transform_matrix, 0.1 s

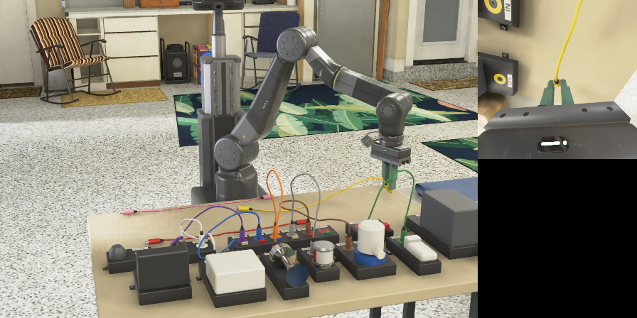R 514 332 84, -1 2 -100, -95 -31 0, 12. Base. Camera 2094 -544 710, -92 25 -30, 27 96 -1
matrix: 0.309 -0.951 -0.008 0.514 -0.951 -0.309 0.023 0.332 -0.024 0.000 -1.000 0.084; gripper: 0.012
base: 0.000 0.000 0.000

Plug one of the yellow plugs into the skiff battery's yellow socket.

matrix: 0.368 -0.927 0.076 0.563 -0.908 -0.375 -0.188 0.350 0.203 0.000 -0.979 0.085; gripper: 0.000
